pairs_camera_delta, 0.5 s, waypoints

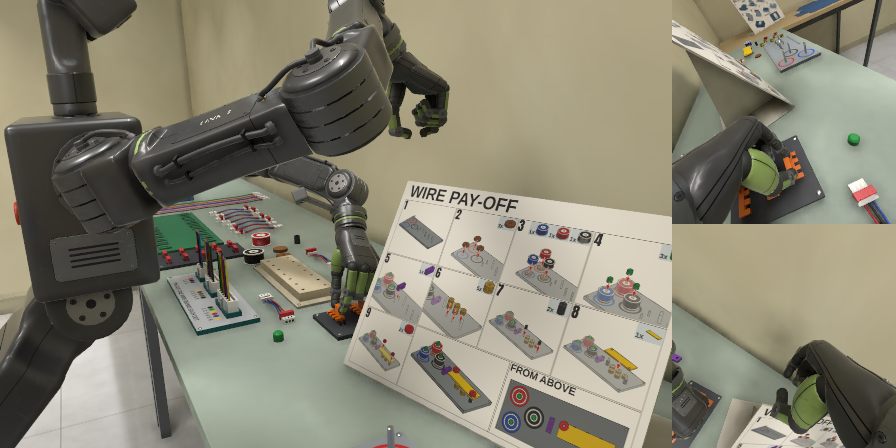R 127 -131 900, 5 97 25, 91 -15 39, 7, tips 17 31 107, 18 62 108, 7 44 74, -10 40 66, -21 39 60. L 8 143 1011, -23 97 11, -43 -20 88, 7, tips 15 -29 124, 16 -58 126, 6 -44 71, -10 -40 63, -21 -40 56. Base. Camera 424, -5 -97 -24

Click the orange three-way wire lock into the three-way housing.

R: position x=+0 y=+0 z=+0 rotation rx=+0.0 ry=+0.0 rz=+0.0 grip=+1 thumb thumb_x=+0 thumb_y=+0 thumb_z=+0 index index_x=+0 index_y=+0 index_z=+0 middle middle_x=+0 middle_y=+0 middle_z=-1 ring ring_x=+0 ring_y=+0 ring_z=+0 little little_x=+0 little_y=+0 little_z=+0 | L: position x=-5 y=-36 z=-6 grip=-7 thumb thumb_x=+2 thumb_y=-19 thumb_z=-6 index index_x=+3 index_y=+18 index_z=-7 middle middle_x=+0 middle_y=+0 middle_z=-6 ring ring_x=+0 ring_y=-1 ring_z=-6 little little_x=+0 little_y=-1 little_z=-4 | base forward=+0 left=+0 turn_left=+0.0
